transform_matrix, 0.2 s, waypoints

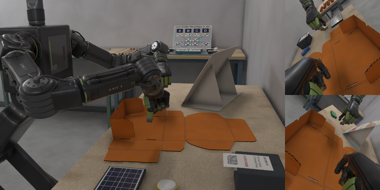R 498 -173 99, 1 11 -99, 8 99 11, 28, tips 16 17 107, 16 77 108, 7 44 74, -10 40 66, -21 39 59. L 480 169 100, 3 -11 -99, -18 98 -11, 27, tips 16 -17 107, 16 -76 108, 7 -43 74, -9 -40 66, -21 -39 60. Base. Camera 629 -1134 434, -16 95 -25, 99 16 -2
right matrix: -0.996 0.085 0.013 0.498 0.086 0.990 0.112 -0.173 -0.004 0.112 -0.994 0.099; gripper: 0.028; thumb: 0.016 0.017 0.107; index: 0.016 0.077 0.108; middle: 0.007 0.044 0.074; ring: -0.010 0.040 0.066; little: -0.021 0.039 0.059
left matrix: -0.983 -0.180 0.027 0.480 -0.181 0.977 -0.110 0.169 -0.006 -0.113 -0.994 0.100; gripper: 0.027; thumb: 0.016 -0.017 0.107; index: 0.016 -0.076 0.108; middle: 0.007 -0.043 0.074; ring: -0.009 -0.040 0.066; little: -0.021 -0.039 0.060
base: 0.000 0.000 0.000

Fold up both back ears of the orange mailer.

right matrix: -0.991 0.131 0.021 0.536 0.133 0.983 0.128 -0.188 -0.004 0.129 -0.992 0.074; ring: -0.010 0.040 0.065
left matrix: -0.982 -0.185 0.032 0.518 -0.187 0.976 -0.110 0.190 -0.011 -0.114 -0.993 0.075; ring: -0.009 -0.039 0.065
